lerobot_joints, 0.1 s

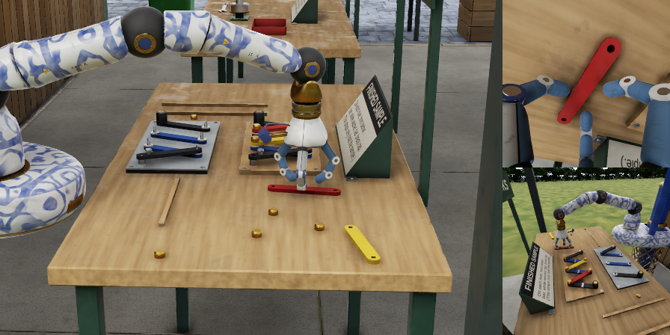R joints -16 66 19 46 -18 70 -67, 643 254 874, 0 0 -100, -13 99 0, 47, tips 0 -32 132, 28 16 132, -27 16 133. Torso joints 538. Base. Camera 1043 -1329 1491, -29 90 -34, 95 31 0
{"j1.pos": -16.3, "j2.pos": 66.0, "j3.pos": 19.0, "j4.pos": 46.1, "j5.pos": -18.3, "j6.pos": 70.1, "j7.pos": -66.7, "grip.pos": 33, "thumb_x.pos": 0.0, "thumb_y.pos": -31.5, "thumb_z.pos": 132.3, "index_x.pos": 27.8, "index_y.pos": 16.2, "index_z.pos": 132.4, "middle_x.pos": -26.7, "middle_y.pos": 15.5, "middle_z.pos": 132.8, "t1.pos": 537.6, "forward.pos": 0.0, "left.pos": 0.0, "turn_left.pos": 0.0}

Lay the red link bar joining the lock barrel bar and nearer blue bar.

{"j1.pos": -16.3, "j2.pos": 67.1, "j3.pos": 18.8, "j4.pos": 46.6, "j5.pos": -18.5, "j6.pos": 68.4, "j7.pos": -66.5, "grip.pos": 33, "thumb_x.pos": 0.0, "thumb_y.pos": -32.1, "thumb_z.pos": 132.3, "index_x.pos": 27.8, "index_y.pos": 16.2, "index_z.pos": 132.3, "middle_x.pos": -26.7, "middle_y.pos": 15.5, "middle_z.pos": 132.6, "t1.pos": 537.7, "forward.pos": 0.0, "left.pos": 0.0, "turn_left.pos": 0.0}
